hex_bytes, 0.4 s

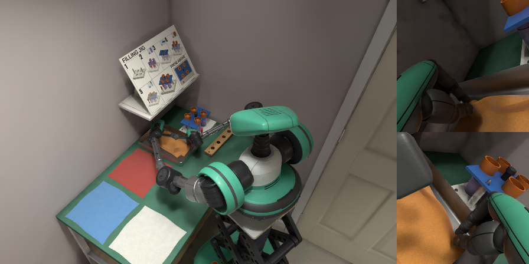R -46 1235 1175, -17 97 18, -2 -19 98, 0, tips 14 39 126, 16 52 126, 6 45 63, -10 43 56, -22 42 51. L -203 1233 1273, 2 88 47, -3 47 -88, 0, tips 14 -38 126, 16 -53 126, 6 -45 63, -10 -43 56, -22 -42 50. Base. Camera 1273, 1 70 71, 100 -1 0

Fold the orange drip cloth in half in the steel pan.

7F0817815800800800FFF80080080080080080080080080080080080080080080080B7F7823800800800FFF800800800800800800800800800800800800800800800800800800
